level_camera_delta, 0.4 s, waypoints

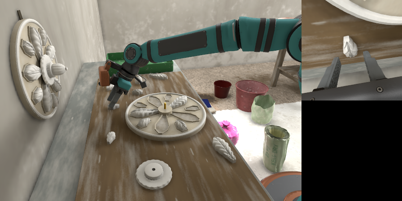R -183 442 762, -54 83 -15, 27 0 -96, 45. Camera 488, -2 50 86, 100 4 0

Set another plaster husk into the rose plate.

R500512500500501500500
